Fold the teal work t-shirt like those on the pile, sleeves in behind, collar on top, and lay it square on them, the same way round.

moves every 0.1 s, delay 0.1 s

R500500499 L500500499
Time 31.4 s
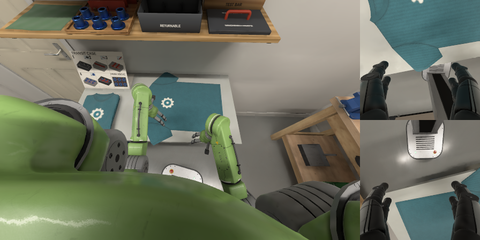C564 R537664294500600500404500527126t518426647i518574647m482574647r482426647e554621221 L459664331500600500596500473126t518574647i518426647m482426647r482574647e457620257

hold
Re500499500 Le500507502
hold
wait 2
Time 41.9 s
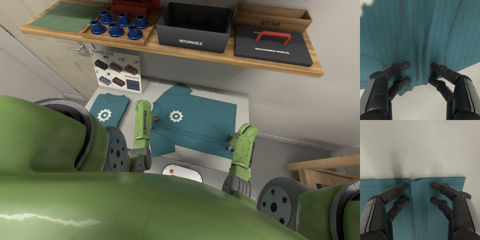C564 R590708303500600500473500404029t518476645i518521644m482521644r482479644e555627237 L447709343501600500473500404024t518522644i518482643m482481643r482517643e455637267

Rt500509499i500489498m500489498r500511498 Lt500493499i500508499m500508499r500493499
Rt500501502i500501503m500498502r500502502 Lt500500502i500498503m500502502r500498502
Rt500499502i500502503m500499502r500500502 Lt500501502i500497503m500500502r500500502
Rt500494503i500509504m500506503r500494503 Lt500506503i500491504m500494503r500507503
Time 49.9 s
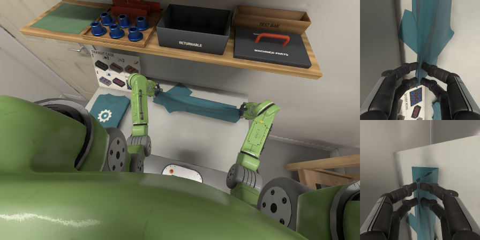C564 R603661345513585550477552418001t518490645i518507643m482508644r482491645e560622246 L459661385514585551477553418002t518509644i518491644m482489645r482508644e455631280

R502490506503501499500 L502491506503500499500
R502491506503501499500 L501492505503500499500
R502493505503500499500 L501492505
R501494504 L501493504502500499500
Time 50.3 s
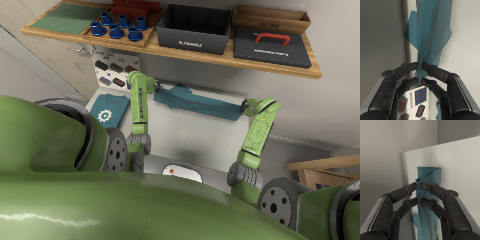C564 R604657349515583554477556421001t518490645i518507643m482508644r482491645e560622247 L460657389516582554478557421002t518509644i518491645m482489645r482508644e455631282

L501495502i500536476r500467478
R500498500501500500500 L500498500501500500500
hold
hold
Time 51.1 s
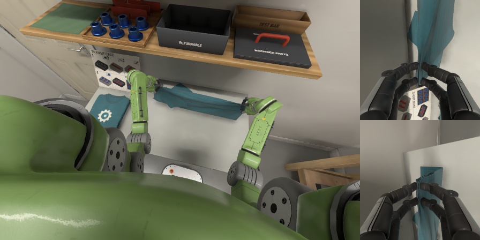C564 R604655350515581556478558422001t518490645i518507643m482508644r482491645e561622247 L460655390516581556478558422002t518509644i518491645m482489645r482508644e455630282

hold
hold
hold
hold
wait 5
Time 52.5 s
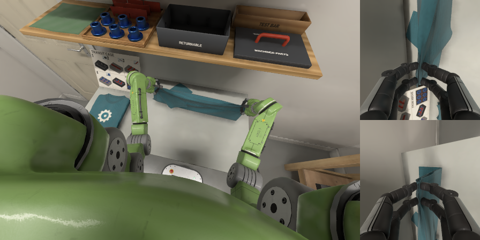C564 R603657347515582555478557421001t518490645i518507643m482508644r482491645e560622245 L459656388516582555478557421002t518509644i518491645m482489645r482508644e454631280

R497507488499500500500 L497507488
R497508487 L497507488499500500500
R497508487499500501500 L497509487498500500500
R497509486498500501500 L496509486
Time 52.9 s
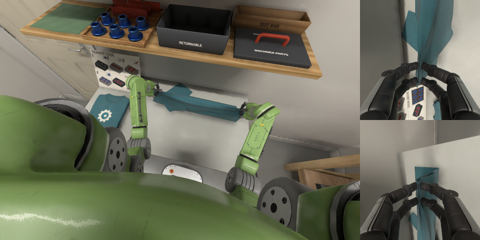C564 R602660343515583554478556420001t518490645i518507643m482508644r482491645e558623242 L458659384516583554478556420002t518509644i518491645m482489645r482508644e455632277

R496510485 L496510485499500501500
R496510484498500500500 L496510485498500501500
R496510484498500501500 L495510484
R496511484498500501500 L495510483498500500500
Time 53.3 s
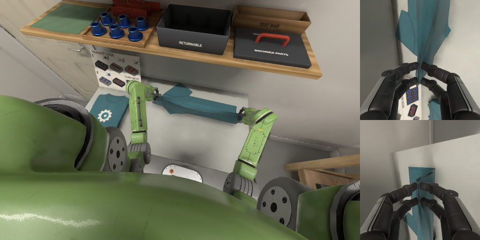C564 R600665336514585551477553418001t518490645i518507643m482508644r482491645e556624237 L456665377515584552477554419002t518509644i518491645m482489645r482508644e455634270

R495512483 L496511483498500501500
R495512483498500500500 L496511483498500501500
R496512483498500500500 L495512483498500501500
R496512483498500501500 L495512483498500500500
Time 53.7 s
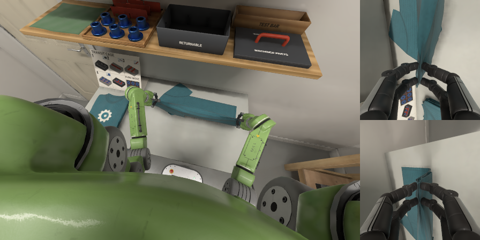C564 R598670329513586549477551417001t518490645i518507643m482508644r482491645e553625231 L454670369514586549476551417002t518509644i518491644m482489645r482508644e455635264

R495512483498500501500 L495512484498500500500
R495512483498500501500 L495512483497500501500
R496512483498500500500 L496512483
R496511484498500500500 L496512483498500501500
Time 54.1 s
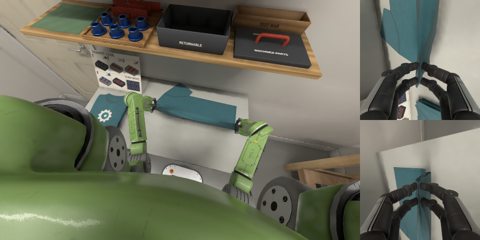C564 R596675323512588546476548416001t518490645i518507643m482508644r482491645e551626228 L452675363513588546476548416002t518509644i518491644m482489645r482508644e456635260

R496511484498500501500 L496511484498500501500
R496511485498500501500 L496510485498500500500
R496511485497500500500 L496510486498500500500
R496510486498501500500e495506492 L496510487498500501500e501499495
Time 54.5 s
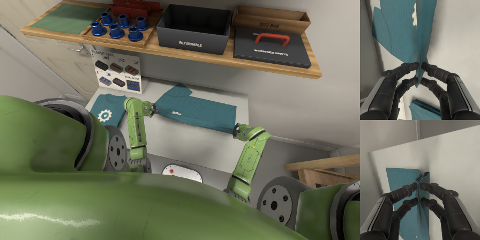C564 R595680317512589544476545414001t518490645i518507643m482508644r482491645e548626224 L451680357513589543476545414002t518509644i518491644m482489645r482508644e457636255

R497509487498501501500e495508493 L496509487498500501500
R497508488 L497508488
R497507489499500500500 L497508489499500500500
R497507490499500500500 L497508489498500500500
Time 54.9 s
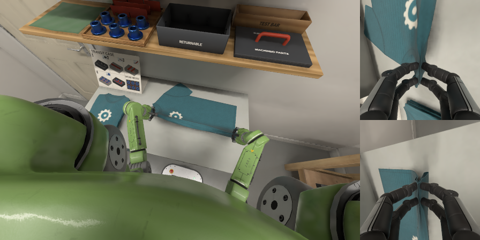C564 R593684311511590541475543413001t518490645i518507643m482508644r482491645e546627220 L449683352512590541475543413002t518509644i518491644m482489645r482508644e458635251

R498507491498500501500 L497506490498500501500
R500499499500500500500 L500499499500500500500
L501497503
hold
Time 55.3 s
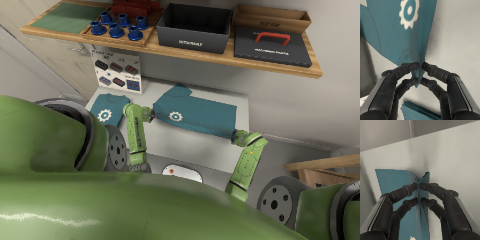C564 R593685310511591540475542413001t518490645i518507643m482508644r482491645e545627219 L449685350512591540476542413002t518509644i518491644m482489645r482508644e458635250

hold
hold
hold
R500500499
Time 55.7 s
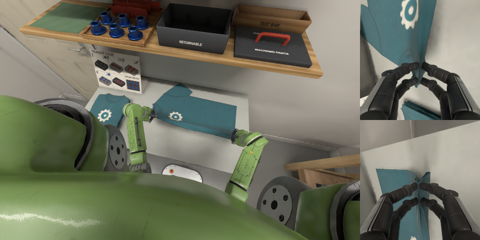C564 R593685310511591540475542413001t518490645i518507643m482508644r482491645e545627219 L449685350512591540476542413002t518509644i518491644m482489645r482508644e458635250

hold
hold
Re500506500 Le500499500
Re500512500 Le500498500
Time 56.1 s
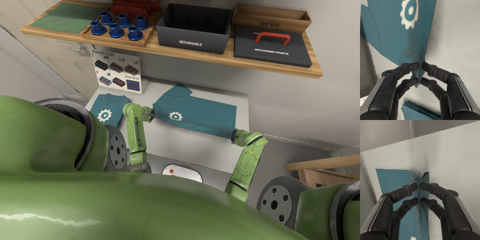C564 R593685310511591540475542413001t518490645i518507643m482508644r482491645e545627219 L449685350512591540476542413002t518509644i518491644m482489645r482508644e458635250

hold
hold
hold
hold
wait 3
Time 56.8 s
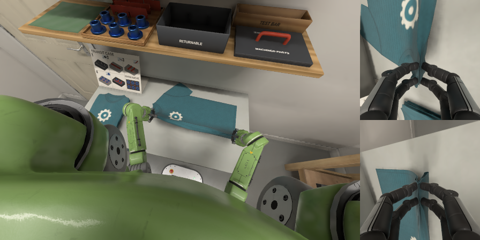C564 R593684310511591540475542413001t518490645i518507643m482508644r482491645e545629219 L449684350512591540476542413002t518509644i518491644m482489645r482508644e458634250

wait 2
R500501497499500500500e501495501 L499501498499500501500e500494501
R499503496497500501500 L499504497497500502500
R499506495496500501500 L499506495496500502500
R498508493496500501500 L498507493496500501500
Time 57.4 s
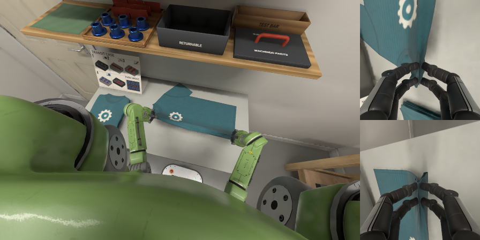C564 R593687309511592538475539411001t518490645i518507643m482508644r482491645e545630220 L448687349510592537475539411002t518509644i518491644m482489645r482508644e458634251

R498507492496500501500i500467478 L498507493496500501500r500466477
R498508491496500501500 L498508492496500501500
R497509491495500501500 L498508491496500501500
R497509490495500502500 L497509490495500501500
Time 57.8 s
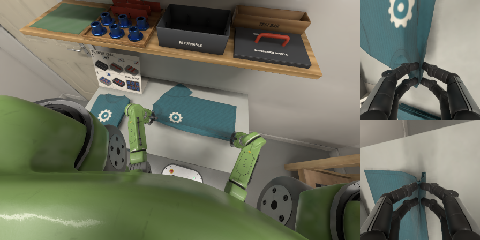C564 R591691305509595531474532409001t518490645i518507643m482508644r482491645e546630220 L447691346509595531474532409002t518509644i518492644m482489645r482508644e458634251

R497509489495500502500 L496510489494500502500
R497510488494500502500 L496510488494500502500
R497510487494500501500 L497509487494500502500t500475485m500536476
R497509486494500501500m500466477 L497509486494500502500
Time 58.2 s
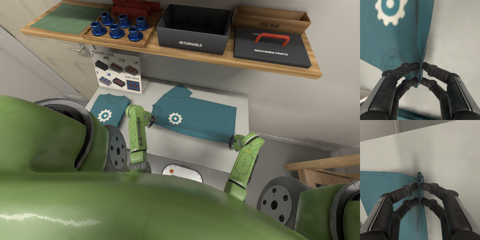C564 R590696300507597523474524407001t518490645i518507643m482508644r482491645e546630220 L446696341506597523474523406002t518510645i518492644m482490645r482508644e458634251

R496509485494500502500 L496509485494500501500
R496509485494500502500 L496509485494500501500
R496509486494500501500 L496509486495500502500
R496509486494500501500 L496509486495500502500
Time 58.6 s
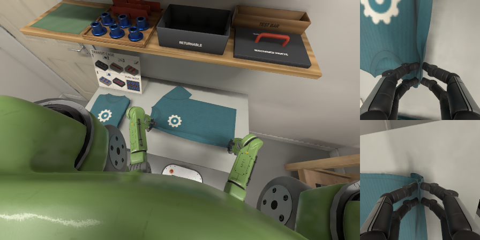C564 R589699295504599516473516405001t518490645i518508644m482508644r482491645e546630220 L444699335504599515473516405002t518510645i518492644m482490645r482509644e458634251

R496508486494500502500 L496508486494500502500
R496508486495500502500 L496508486494500501500
R497507487495500501500 L497507487495500501500
R497507487495500501500 L497507488496500501500
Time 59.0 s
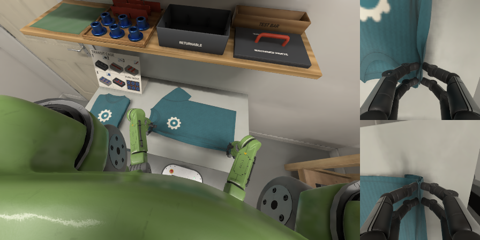C564 R587703289502600507473508404001t518490645i518508644m482508644r482491645e545630219 L443703329502600507473507404002t518510645i518492644m482490645r482509645e458634250

R497506488496500501500 L497507488496500502500
R497506489496500501500 L497506489496500501500
R497505491497500501500 L497505490497500501500
R498505492497500501500 L497504491497500501500
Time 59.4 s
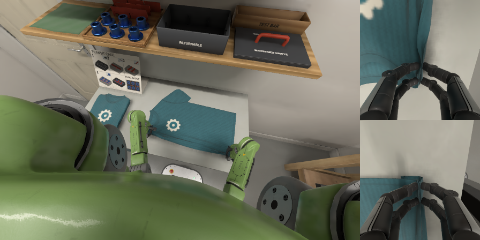C564 R585706284500600501473501404001t518490645i518508644m482508644r482491644e545630219 L441706324500600501473501404001t518510645i518492644m482490645r482509645e458634249

R498504492 L498504492
R498503494498500500500 L498503494498500501500
R499502496
hold
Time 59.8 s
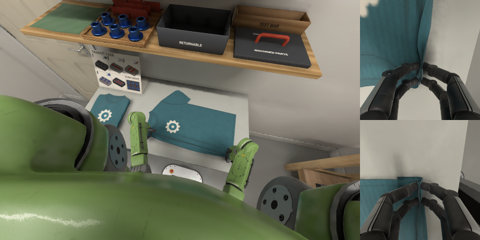C564 R585708281500600498473498404001t518490645i518508644m482508644r482492644e545630218 L440708322499600498473498404001t518510645i518492644m482490645r482509645e458634248

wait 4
R500499498t500523487i500468480m500467479r500533479 L500500498t500477486i500532479m500533478r500467478
R500499497499500501500t500513494i500482491m500481490r500520490 L499500497499500500500t500487493i500519490m500521489r500480489
R499500496498500501500t500499500i500501500m500500499r500500499 L499500496t500501500i500499500m500502499r500499499
R499500496t500494502i500508503m500508502r500492502 L499499496498500500500t500506502i500491503m500494502r500507502
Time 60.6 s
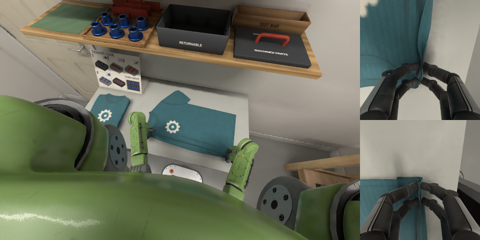C564 R585708280499600497473497404002t518490645i518508644m482509644r482491645e545630219 L440708321499600497473497404002t518510645i518492644m482490645r482510645e459634248

R499499495498500501500t500489502i500514503m500513502r500487502 L499499495498500501500t500511502i500485503m500488502r500512502
R498499494t500492501i500511502m500510502r500490502 L498499495498500501500t500508502i500489503m500491502r500509502
R498499494498500500500t500492500i500510501m500509501r500491501 L498499494498500501500t500508501i500491501m500491501r500509501
R499498494497500500500t500498500i500502500m500502500r500498500 L499498494498500501500t500502500i500498500m500498500r500502500
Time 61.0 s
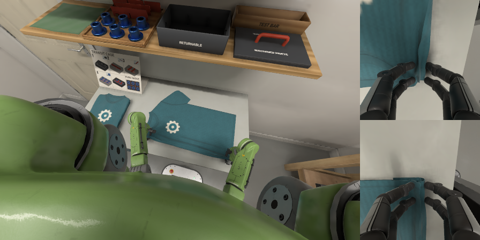C564 R584708278498600495473494404024t518480647i518520647m482520646r482480647e544629218 L440708319498600494473494404024t518520647i518480647m482480647r482520647e459634248

R499498494497500501500t500494500i500506500m500506500r500494500 L499498494497500500500t500506499i500494499m500494499r500506499
R498499495498500501500t500498500i500502500m500503500r500497500 L499498494497500500500t500501499i500499499m500499499r500501499
R498499495498500501500t500493500i500508500m500508500r500492500 L498498495t500506500i500494500m500493500r500507500
R499498495 L499498496499500501500t500506500i500494500m500493500r500507500
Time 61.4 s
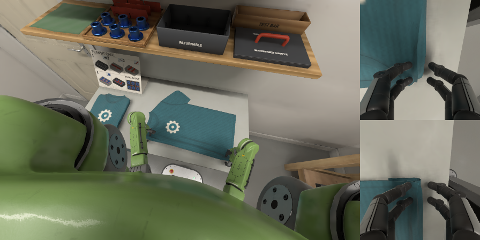C564 R583707276497600491473490404034t518475647i518525647m482525647r482475647e544629218 L439707316498600491473490404033t518525646i518476646m482476646r482524646e459634248

R500498497499500500500 L499499497r500506500
Rt500498500e500507499 Le500499500
Lm500499500
Li500499500
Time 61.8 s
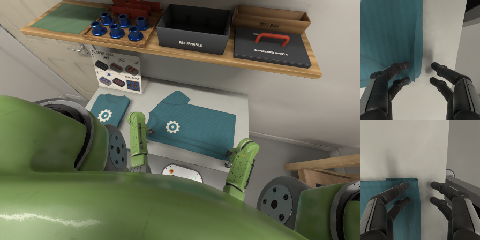C564 R583706275497599490473489404044t518470647i518530647m482530647r482470647e544630218 L439706316497599490473489404044t518531646i518470646m482470646r482530646e459633248

R500498499t500498500i500502500m500502500r500498500 L500498499t500501500i500498500m500498500r500502500
R499496497 L500495497
R499492497 L499492497t500501500
R499489498501500500500 L499489498
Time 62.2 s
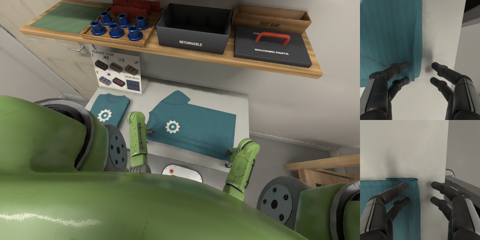C564 R583705275497599489473489404047t518468647i518532647m482531647r482469647e544630217 L439705315497599490473489404046t518531646i518469646m482468646r482531646e459632247

R500487500502500500500 L500486500501500499500
R501485502502500499500 L501485502502500499500
R502483505503500499500 L501483505503500499500
R502483508503500499500 L503483508503500499500
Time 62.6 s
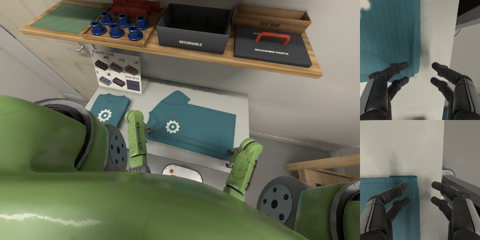C564 R583699275498600492473492404048t518468647i518532647m482532647r482468647e543628216 L439699315498600492473491404047t518532646i518468646m482468646r482532646e459631246

R503484510503500499500 L503483510503500499500
R500500500500500500500 L500500499500500500500
hold
hold
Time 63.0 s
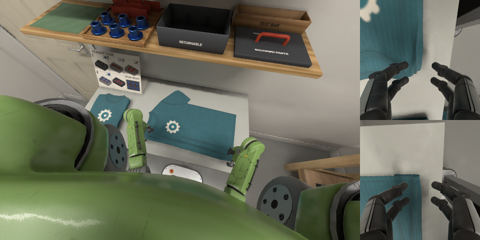C564 R584696276498600494473494404048t518468647i518532647m482532647r482468647e543628216 L439696317498600494473493404047t518532646i518468646m482468646r482532646e459631246

hold
hold
R501500503t500498500i500502500m500503500r500497500 L501500504t500503500i500497500m500498500r500503500
R502499509 L503500509m500497500
R504499515t500496500i500505500m500505500r500495500 L505499515t500505500i500495500m500495500r500505500
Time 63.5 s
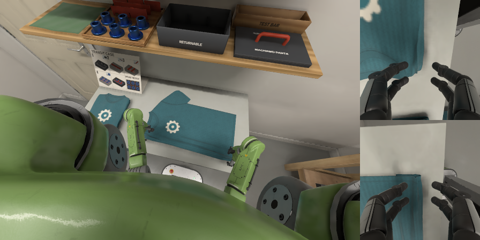C564 R584696278499600494473494404050t518467647i518533647m482534647r482466647e544628218 L440696319498600494473493404051t518534646i518467646m482467646r482534646e459631248

R505499519501500500500t500498500i500502500m500502500r500498500 L505499519501500500500t500503500i500497500m500497500r500503500
R506500523t500494500i500506500m500505500r500495500 L506499524t500505500i500494500m500495500r500505500
R507499527501500500500 L508499527501500499500
R508499531m500504500 L509499531
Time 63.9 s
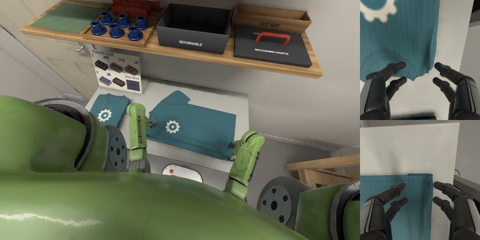C564 R586696287498600495473494404059t518462647i518537647m482537647r482463647e547629223 L442696327498600494473494404060t518538646i518462646m482462646r482538646e457631253

R509499533501500500500 L509499534i500499500
R510498535502500499500 L510498536502500500500
R510498538 L511498537
R510499539 L511498538
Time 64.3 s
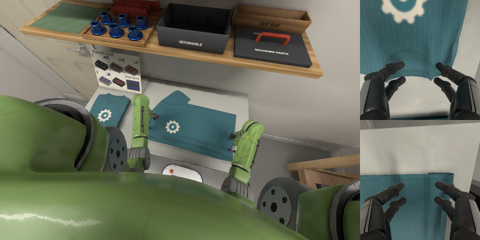C564 R590696302499600496473496404064t518460647i518540647m482540647r482461647e554630234 L446696342498600496473496404063t518540646i518460646m482461646r482539646e455631266

R511498539502500500500 L511498539502500499500
R510498538 L511498539
R510498537 L510499537
R510498536502500499500 L510498536502500499500
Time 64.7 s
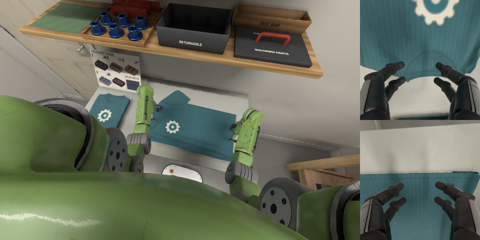C564 R595696319499600497473497404064t518460647i518540647m482540647r482461647e561629249 L451696359499600497473497404063t518540646i518460646m482461646r482539646e455628282

R509498534 L510498534
R508498531 L508498531
R508498528502500500500 L508498528502500500500
R507498523 L507498523
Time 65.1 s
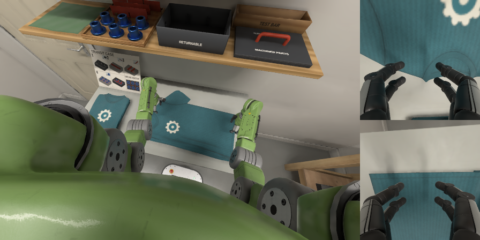C564 R599695335500600499473498404064t518460647i518540647m482540647r482461647e568624265 L456695375500600499473499404063t518540646i518460646m482461646r482539646e456622299

R505498519 L505498519
R504498514 L504498514
R503499510 L503498510
R501499505 L502499505
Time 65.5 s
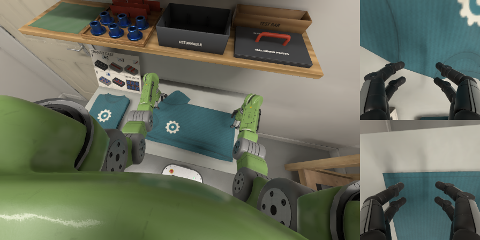C564 R601695341500600499473499404064t518460647i518540647m482540647r482461647e570621271 L457695382500600499473499404063t518540646i518460646m482461646r482539646e457619305

R500499500501500500500
hold
L500498498
L500499498
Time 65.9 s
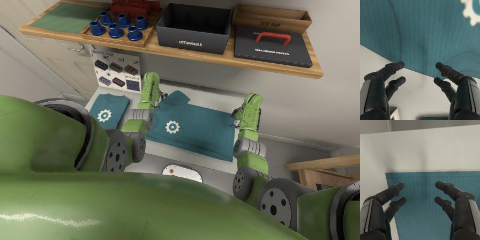C564 R601695342500600500473500404064t518460647i518540647m482540647r482461647e571620272 L458695383500600499473499404063t518540646i518460646m482461646r482539646e457618307

R500505499e500504502 L500504499e500507501
R500513499e500512502 L500513499e500515501
R500519499e500520501 L500519499e500521501
R500520499e500521502 L500520499e500522501
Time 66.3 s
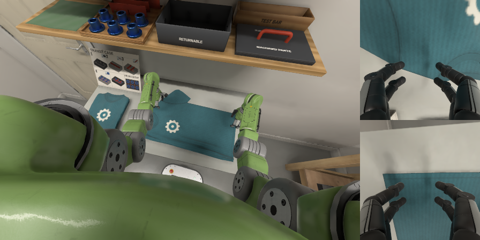C564 R601695343500600500473500404064t518460647i518540647m482540647r482461647e571620272 L458695383500600500473500404063t518540646i518460646m482461646r482539646e457618307

R500518499e500518502 L500517499e500518502
R500511499e500511502 L499510499e500510502
hold
hold
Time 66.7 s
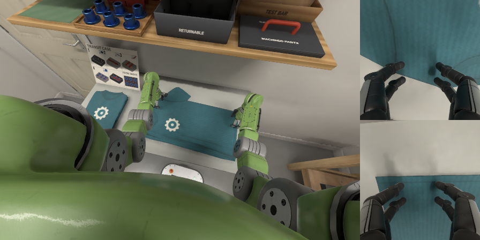C564 R601695343500600500473500404064t518460647i518540647m482540647r482461647e571620272 L458695383500600500473500404063t518540646i518460646m482461646r482539646e457618306

R499499498
hold
hold
R500501500 L501501499
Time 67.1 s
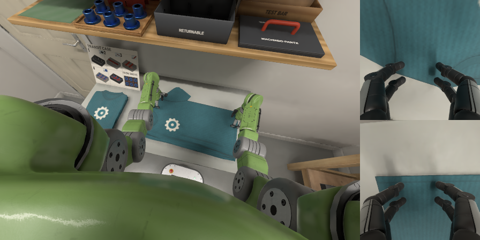C564 R601695343500600500473500404064t518460647i518540647m482540647r482461647e571620272 L458695383500600500473499404063t518540646i518460646m482461646r482539646e457618307

R500502499 L501502499
R500504499 L501504499
R500505499 L501505499
R500505499 L501506498
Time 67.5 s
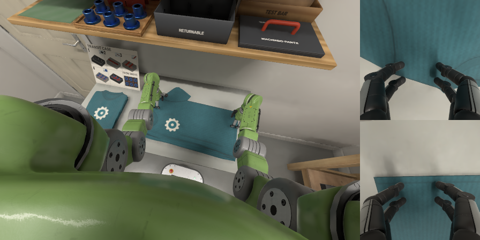C564 R601697343500600500473500404064t518460647i518540647m482540647r482461647e571620273 L458697383500600499473499404063t518540646i518460646m482461646r482539646e457618307

R500505499 L501505498
R500505499 L501504498
R500503499 L501503498
Rr500499500
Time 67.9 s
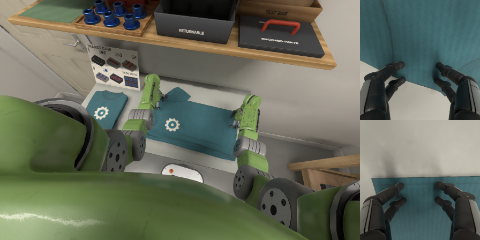C564 R601698343500600500473500404064t518460647i518540647m482540646r482461647e571620274 L459698383500600500473500404063t518540646i518460646m482461646r482539646e457619308

Lm500499500
Rr500499500
Rr500498500
Rt500502500i500497500m500497500r500501500 Lt500498500i500502500m500502500r500498500
R499503497t500506499i500491499m500491499r500509499 L500502497t500494500i500509500m500509500r500491500
R499503496t500514498i500480497m500480497r500520497 L500502496t500487498i500519497m500519497r500481497
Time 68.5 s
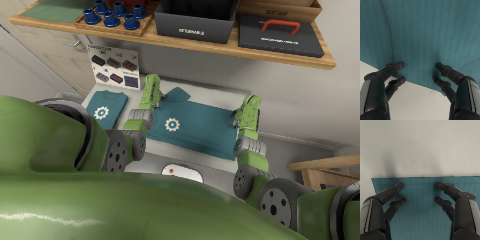C564 R601698343500600500473500404063t518461647i518540647m482539646r482461646e571620274 L459698383500600500473500404062t518539646i518461646m482461646r482539646e457619308

R499502495t500524494i500466490m500466490r500535490 L499502496t500476494i500533491m500533491r500467491
R499502495t500527492i500464487m500465487r500536487 L499502496t500474492i500535488m500534488r500465488
R499501496t500517496i500479494m500479494r500521494 L499500496t500484496i500520494m500519494r500480494
R499499497t500506500i500495500m500494500r500506500 L499499496t500495501i500505501m500506500r500493500
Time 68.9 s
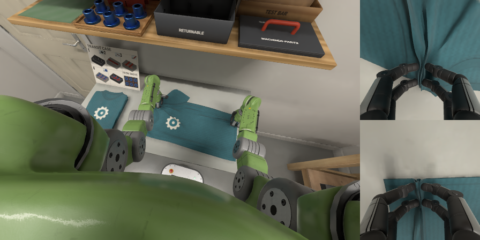C564 R601699341500600500473500404004t518487641i518506638m482509639r482491639e570621271 L458699381500600499473499404004t518513641i518494638m482489640r482511640e457620306

R499499496t500499502i500504504m500501503r500499502 L499499496t500502503i500496504m500500502r500500502
R499499495t500494503i500511505m500508504r500491504 L499499495t500507504i500489506m500493504r500507504
R499500495t500487504i500519506m500517505r500482505 L499500495t500513503i500481505m500485504r500516504
R499500496t500491504i500513505m500513505r500486505 L499500496t500508503i500486505m500489504r500512504
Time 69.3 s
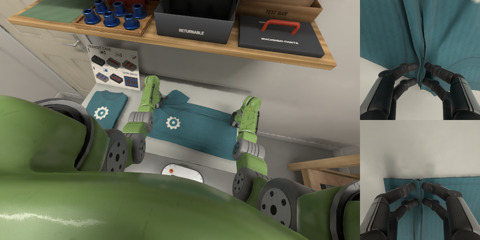C564 R601699340500600500473500404019t518481645i518516644m482517644r482484644e570622271 L458699380500600500473500404019t518519645i518484644m482482645r482517644e457620305

R499501497t500491503i500509503m500509503r500487504 L499501496t500508503i500487503m500490503r500511503
R499502497t500497501i500502501m500502501r500495502 L500502496t500501501i500496501m500498501r500503501
R499503496t500504499i500495499m500494499r500504500 L500502496t500496499i500506499m500507498r500494499
R499503496t500510497i500488496m500488496r500512497 L500503496t500490497i500516496m500516495r500485496
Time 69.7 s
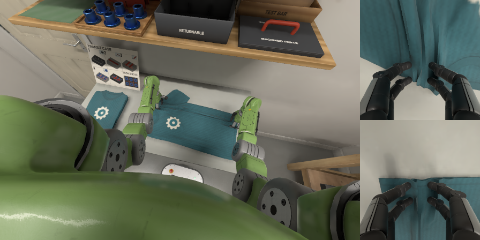C564 R600698340500600501473500404032t518475647i518523646m482523647r482477646e570622270 L458698380500600500473500404033t518524647i518475646m482475647r482524646e457621304

R499503495t500518494i500477492m500478492r500523492 L499502496t500483494i500526490m500526490r500475490
R499502495t500523490i500469485m500469485r500531485 L499501496t500476489i500533483m500533483r500467483
R499501496t500520491i500473486m500473486r500527486 L499500496t500480491i500527486m500527486r500473486
R499500496t500516493i500479490m500478489r500522489 L499499496t500484493i500521489m500525487r500475487
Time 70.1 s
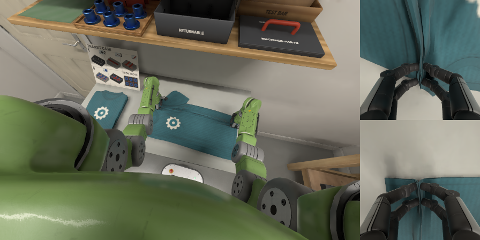C564 R600699338500600500473500404002t518488643i518507641m482508642r482491642e569623268 L457699378500600499473499404002t518511642i518493641m482490642r482510642e457621302

R499499495i500480490 L499499496
Rt500519491i500476486m500474486r500526486 L499500496t500481491i500526485m500529484r500471484
R500500496t500522488i500472482m500471482r500530482 L500500496t500479489i500529483m500532481r500468481
R499500496t500523488i500471482m500470481r500531481 L500500496t500478488i500530482m500533480r500467480
